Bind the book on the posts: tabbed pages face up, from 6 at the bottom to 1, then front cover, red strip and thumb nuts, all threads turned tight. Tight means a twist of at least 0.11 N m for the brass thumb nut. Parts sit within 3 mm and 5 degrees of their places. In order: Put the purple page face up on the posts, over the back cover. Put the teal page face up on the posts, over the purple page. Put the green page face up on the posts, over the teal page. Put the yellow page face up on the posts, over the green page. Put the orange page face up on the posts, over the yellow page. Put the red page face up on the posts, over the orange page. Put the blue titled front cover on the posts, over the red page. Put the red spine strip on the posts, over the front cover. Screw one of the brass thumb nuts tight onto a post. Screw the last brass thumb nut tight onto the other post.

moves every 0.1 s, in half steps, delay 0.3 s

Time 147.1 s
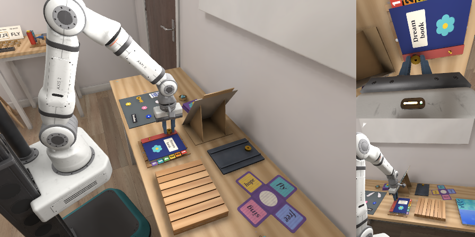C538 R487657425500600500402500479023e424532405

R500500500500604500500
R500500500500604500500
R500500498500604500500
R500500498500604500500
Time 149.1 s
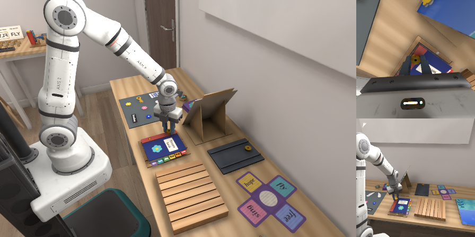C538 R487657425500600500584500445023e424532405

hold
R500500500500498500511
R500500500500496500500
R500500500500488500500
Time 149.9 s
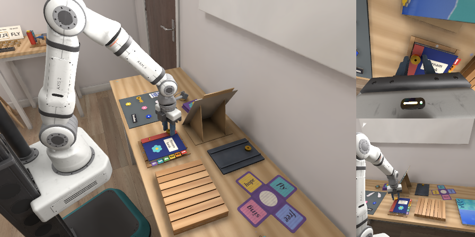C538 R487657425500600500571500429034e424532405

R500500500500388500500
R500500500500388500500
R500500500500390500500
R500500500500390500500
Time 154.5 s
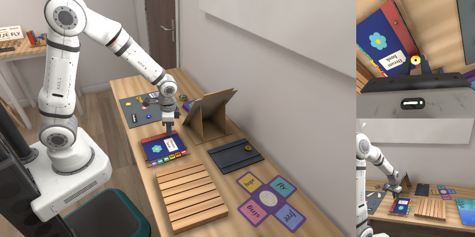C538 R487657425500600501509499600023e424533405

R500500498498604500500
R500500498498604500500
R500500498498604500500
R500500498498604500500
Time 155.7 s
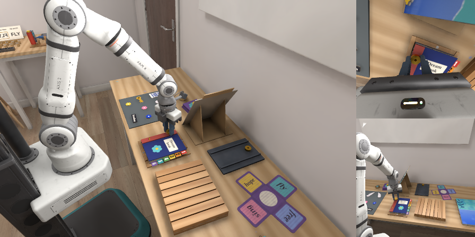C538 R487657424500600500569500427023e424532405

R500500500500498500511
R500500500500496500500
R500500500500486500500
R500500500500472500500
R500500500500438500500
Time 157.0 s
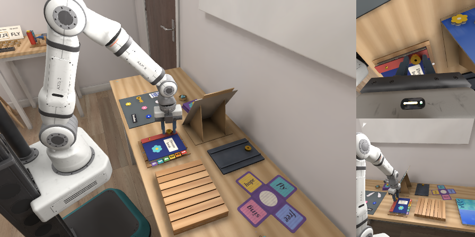C538 R487657424500600500597500523034e424533405

R500500498500388500500
R500500498500390502500
R500500500500390500500
R500500500500388500500
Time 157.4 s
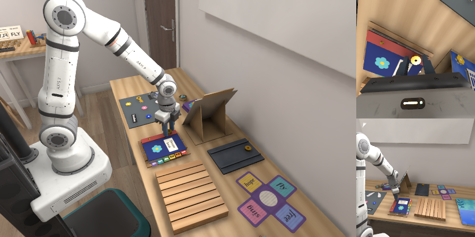C538 R487657425500600500549500587034e424532405

R500498500500388500500
R500498500500390500500
R500500500500390500500
R500500500500388500500
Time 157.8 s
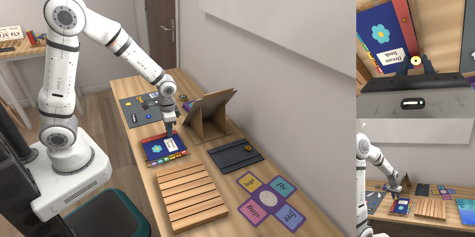C538 R487657424500600500468500595034e424532405

R500500500500388500500
R500500500500388500500
R500500500500390500500
R500500500500390500500
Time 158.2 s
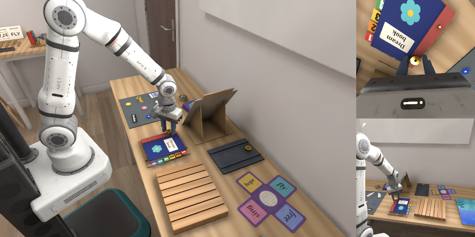C538 R487657424500600500408500539034e424532405

R500498500500396500500
R500498500500434500500
hold
hold
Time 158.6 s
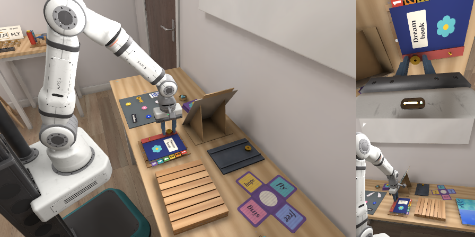C538 R487657424500600500409500458034e424532405

R500500500500500500466
hold
hold
hold
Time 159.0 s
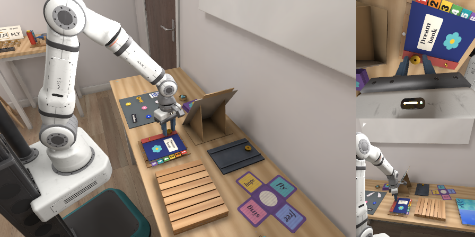C538 R487657424500600500425500434034e424532405

hold
hold
R500500500500544500500
R500500500500588500500
R500500500500604500500
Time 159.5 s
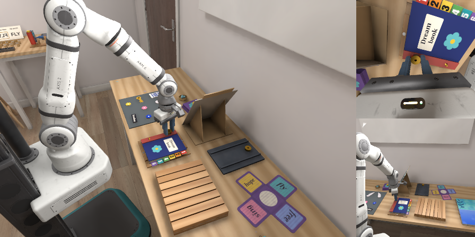C538 R487657424500600500425500434025e424532405

R500500500500604500500
R500500500500604500500
R500500500500604500500
R500500500500604500500
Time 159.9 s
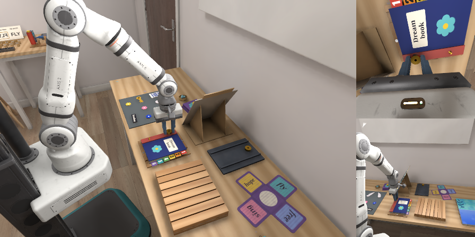C538 R487657424500600500402500480025e424532405

R500500500500604500500
R500500500500606500500
R500500498498606500500
R500500498498604500500
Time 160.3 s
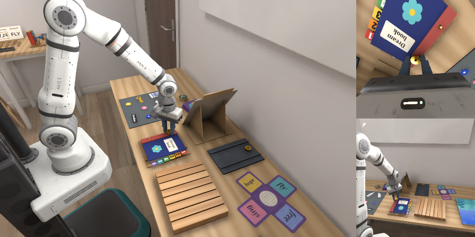C538 R487657424500600500416500555025e424532405

R500500498500604500500
R500500498500604500500
R500500498500604500500
R500500498498604500500
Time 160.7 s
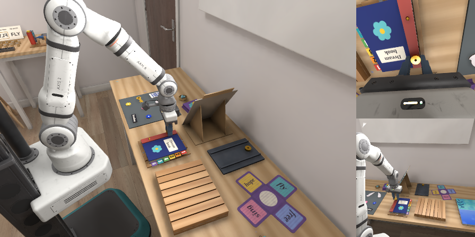C538 R487657424500600500480500598025e424532405

R498500498498604500500
R498500498500604500500
R498500498500606500500
R500500498498606500500
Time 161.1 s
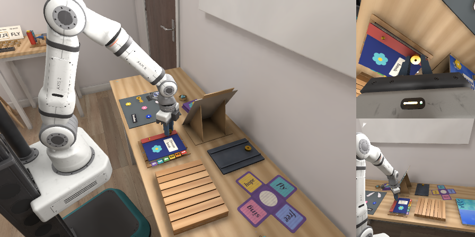C538 R487657424500600500555500583025e424532405

R500500498498604500500
R500502500500604500500
R500502500500604500500
R498502500500604500500
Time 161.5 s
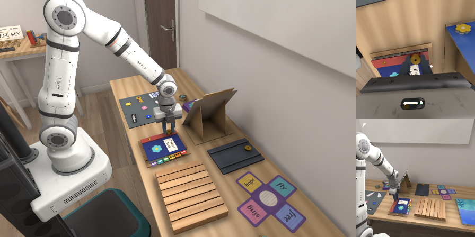C538 R487657424500600500598500519025e424532405

R498502500500598500500
R498502500498562500500
hold
R498500500500502500500
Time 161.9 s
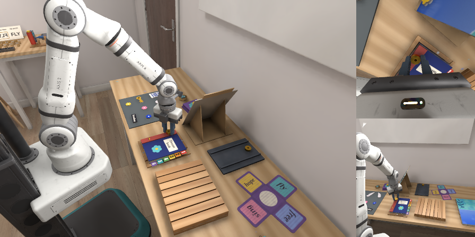C538 R487657424500600501583500445025e424532405

hold
R500500498500500500500
R500500498500500500510
R500500500500500500509
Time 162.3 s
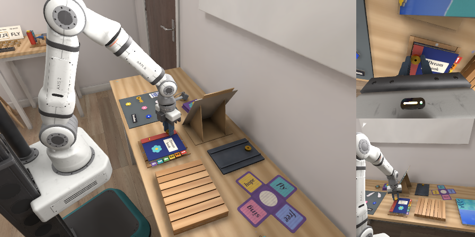C538 R487657424500600500565500424025e424532405

R500500500500496500500
R500500500500486500500
R500500500500472500500
R500500500500438500500
R500500500500406500500
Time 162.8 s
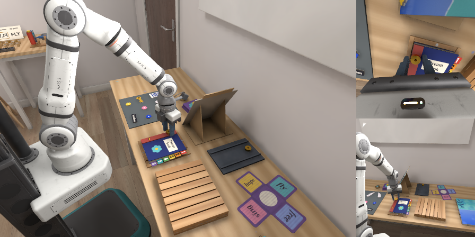C538 R487657424500600500567500426034e424532405

R500500500500392500500
R500500500500390500500
R500500500500388500500
R500500500500388502500
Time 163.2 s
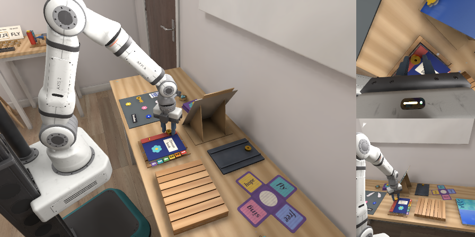C538 R487657424500600500595500470034e424532405

R500500500500390502500
R500500500500390500500
R500498498500388500500
R500498500500388500500
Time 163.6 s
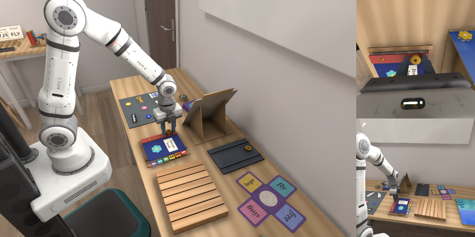C538 R487657424500600500586500551034e424533405

R500500500500390500500
R500500500500390500500
R500500500500388502500
R500500500500388502500
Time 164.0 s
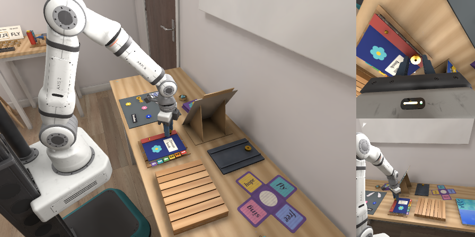C538 R487657424500600500520500598034e424532405

R500500500500388500500
R500498500500390500500
R500500500500390500500
R500500500500388500500
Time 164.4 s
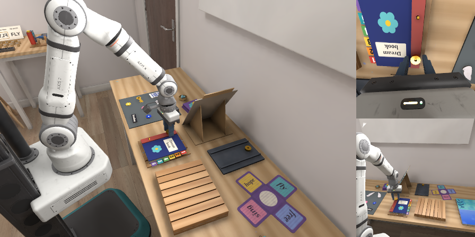C538 R487657424500600500441500581034e424533405

R498500498500388500500
R500500500500390500500
R500500500500390500500
R500500500500396502500
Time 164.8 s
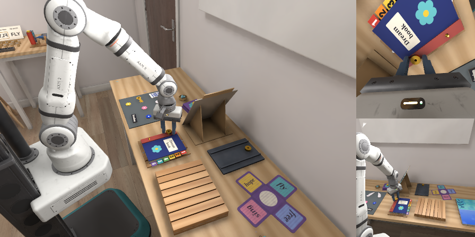C538 R487657424500600500400500510034e424533405

R500498500500434500500
hold
hold
R500500500500500500466
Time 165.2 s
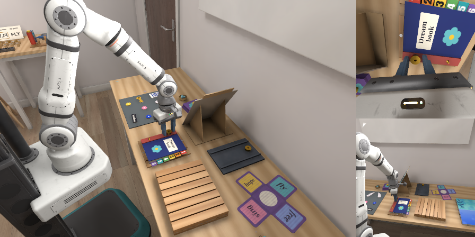C538 R487657424500600500422500438034e424533405

hold
hold
hold
hold
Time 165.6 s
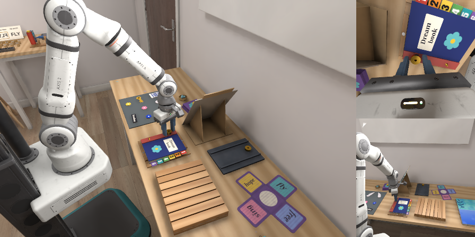C538 R487657424500600500424500435031e424532405

hold
R500500500500544500500
R500500500500588500500
R500500500500604500500
R500500500500604500500
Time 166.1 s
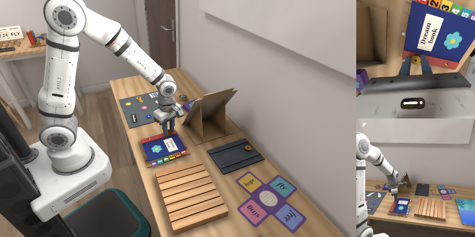C538 R487657424500600500424500435025e424532405

R500500500500604500500
R500500498500604500500
R500500498500604500500
R500500498500604500500
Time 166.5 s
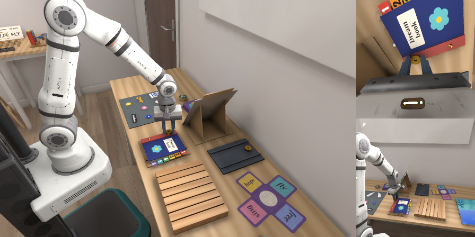C538 R487657424500600500400500500025e424533405

R500500498500604500500
R500500498500604500500
R500500498500604500500
R500500498498604500500
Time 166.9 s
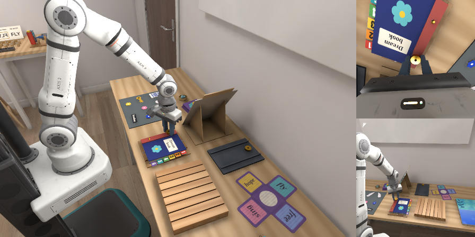C538 R487657424500600500429500571025e424533405

R500500498498604500500
R500500498500604500500
R500500498500604498500
R500500498498604500500
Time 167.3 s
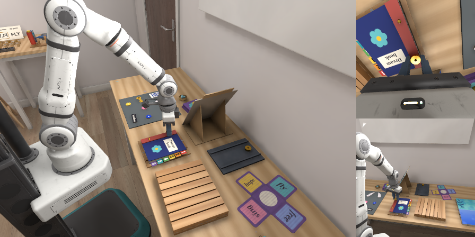C538 R487657424500600500500500600025e424533405

R498500498498604500500
R498502498500604500500
R498502498500604500500
R498502498500604500500
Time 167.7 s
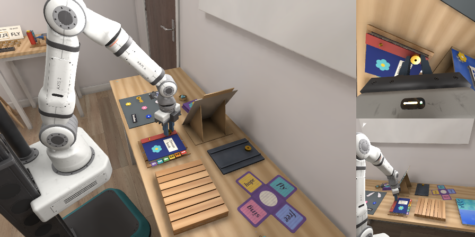C538 R487657424500600500570500571025e424533405

R498502498498604500500
R498502498498604500500
R498502498500604500500
R498502498500598500500
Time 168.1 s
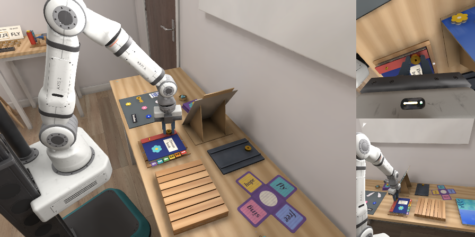C538 R487657424500600501600500501025e424532405

R498502498500562500500
hold
hold
hold
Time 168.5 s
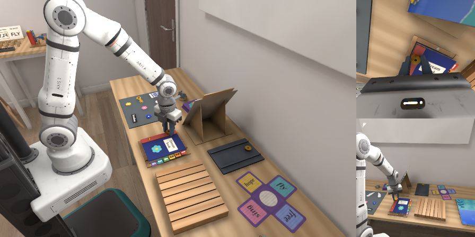C538 R487658424500600501572500431025e424532405

R498500498498498500510
R498500498498494500509
R498502498500470502500
R498502500500440502500
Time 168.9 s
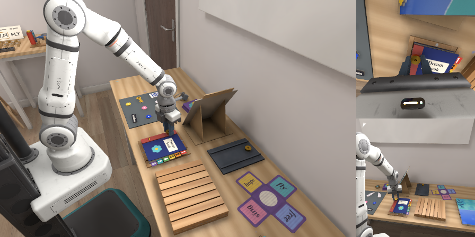C538 R487658424501600501565500424025e424532405

R500500500500414500500
R500498500500398498500
R500498500500392500500
R500500500500388500500
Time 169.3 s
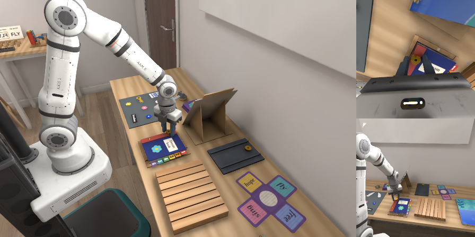C538 R486658424500600500585501448034e424533405

R500500500500388500500
R500498500500390500500
R500500500500390500500
R500500500500388500500
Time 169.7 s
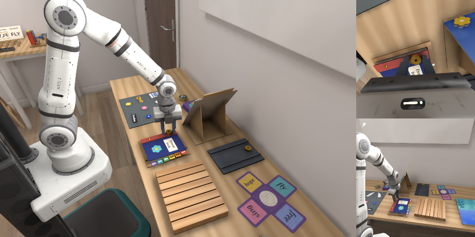C538 R486658424500600500596500527034e424532405

R500500500500388502500
R500500500500396502500
R500500500500436500500
R500498500500478500500
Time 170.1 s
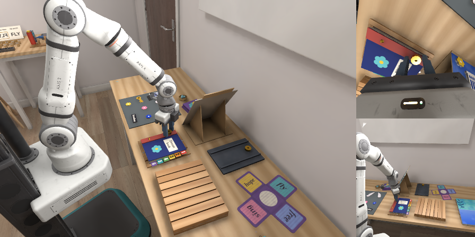C538 R486658424500600500545500589034e424532405

hold
R500500500500500500466
hold
hold
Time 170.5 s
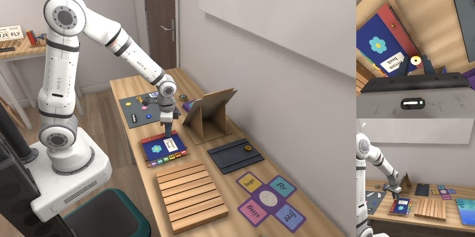C538 R486657424500600500507500600034e424532405

hold
hold
hold
R500500498500542500500
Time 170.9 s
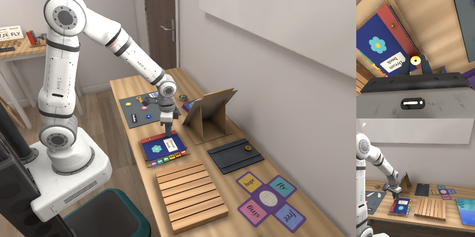C538 R486658424500600500507500600025e424532405

R500500500500582500500
R500500500500598500500
R500500500500600500500
R500500498500598500500
R500500498498598500500
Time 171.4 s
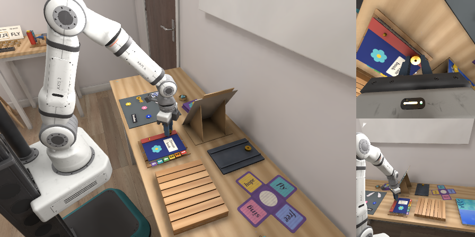C538 R486658425500600500545500590025e424532405

R500500498498598500500
R500500498500598500500
R500500498500598500500
R498500498498600500500
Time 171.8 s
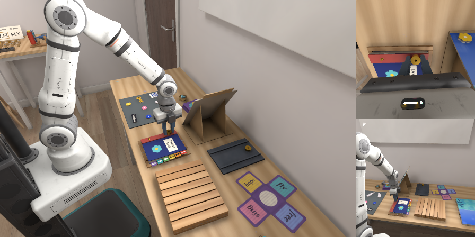C538 R487658425500600500593500536025e424533405

R498500498498600500500
R498500500500592500500
R498500500500558500500
hold
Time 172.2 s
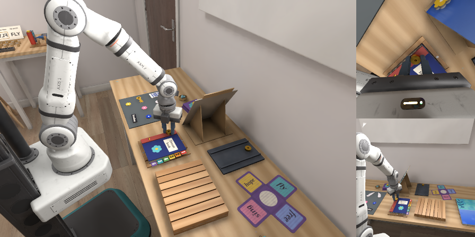C538 R487658424500600500593500463024e424533405

hold
hold
R498500500500500500511
R498500500500494500500
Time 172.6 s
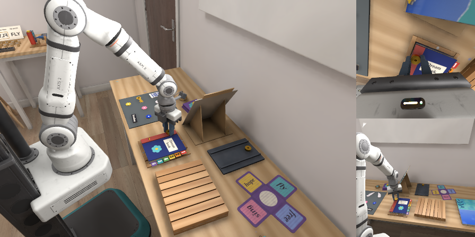C538 R487658424500600500575500434023e424533405

R498500500500460500500
R500498500500422500500
R500498500500400500500
R500500500500400500500
R500500498500436500500
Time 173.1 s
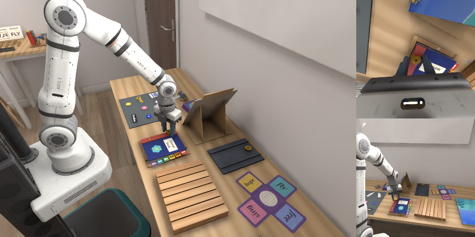C538 R486658424500600500583500444034e424532405

hold
R500500500
R500500500500500502466
hold
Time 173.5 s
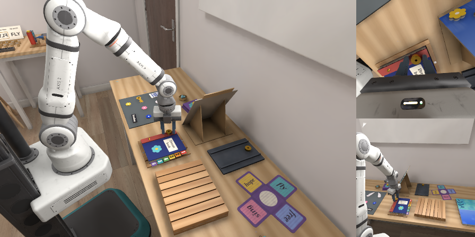C538 R486658424500600500600500504034e424532405

R500500500
hold
hold
hold
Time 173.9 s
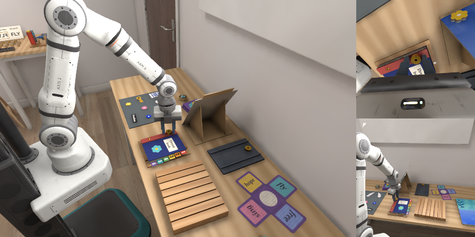C538 R486658424500600500600500506028e424533405

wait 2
R498500500500532500500
R498500500500566500500
R498500500500580500500
R498500500500580500500
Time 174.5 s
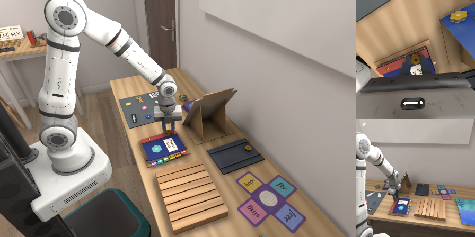C538 R487658424500600500600500504023e424533405

R496500498500580500500
R496500498500574500500
R498500500500546500500
R498500500500518500500
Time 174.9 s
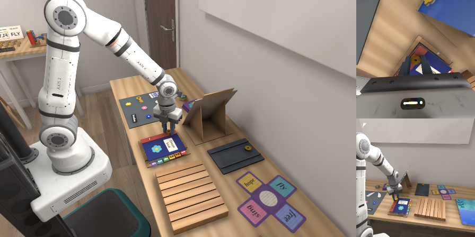C538 R487658424500600500586500449026e424533405

hold
hold
R500500500500500502512
hold
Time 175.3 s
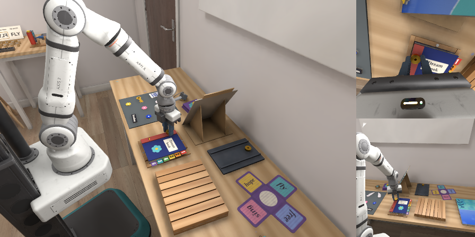C538 R486658424500600500568500427025e424532405

hold
R500498500
hold
hold
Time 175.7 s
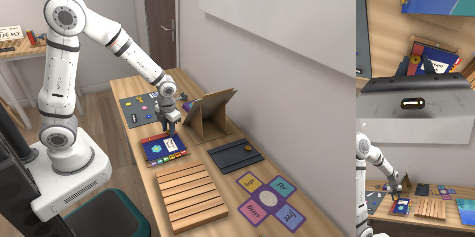C538 R486658424500600500568501427037e424532405

hold
R500484500500498498500
R502470496500494498500
R506468475500472500500
R513474454500448502500
R516482442498434502500
